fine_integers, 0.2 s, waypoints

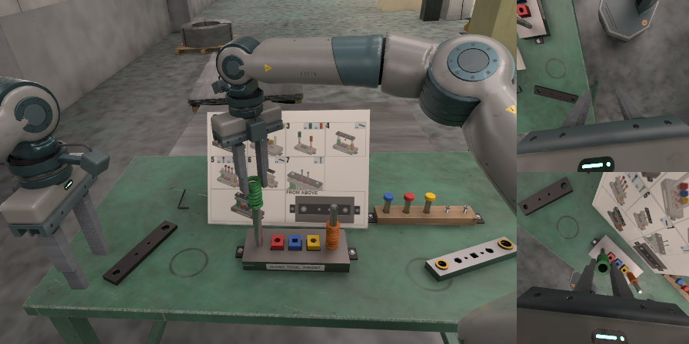R 638 76 1065, 0 0 -100, 25 -97 0, 33. L 486 379 1088, 0 0 -100, -94 34 0, 57. Base. Camera 45 193 1485, 82 -18 -54, -26 -96 -7
63753,7568,106549,31136,3928,12,3326,48575,37886,108768,-18066,25675,65,5732,0,0,0

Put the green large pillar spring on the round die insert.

63683,7582,105995,31136,3928,14,34,48566,37906,108762,-18066,25676,63,5732,5,-9,3
